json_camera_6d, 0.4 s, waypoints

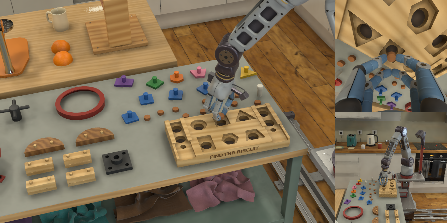R 157 0 1691, -9 70 71, -62 51 -59, 16, tips 18 -15 146, 18 17 146, -18 7 143, -18 -6 143. Base. Camera 1126, -5 -78 -62
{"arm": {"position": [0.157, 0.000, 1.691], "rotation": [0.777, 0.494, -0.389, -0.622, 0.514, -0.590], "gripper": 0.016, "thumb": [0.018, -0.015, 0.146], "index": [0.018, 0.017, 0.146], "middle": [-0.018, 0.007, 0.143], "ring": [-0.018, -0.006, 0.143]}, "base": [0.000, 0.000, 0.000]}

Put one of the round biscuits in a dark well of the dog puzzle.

{"arm": {"position": [0.156, 0.004, 1.691], "rotation": [0.777, 0.493, -0.391, -0.622, 0.511, -0.593], "gripper": 0.001, "thumb": [0.018, -0.006, 0.143], "index": [0.018, 0.004, 0.141], "middle": [-0.018, 0.004, 0.141], "ring": [-0.018, -0.003, 0.141]}, "base": [0.000, 0.000, 0.000]}
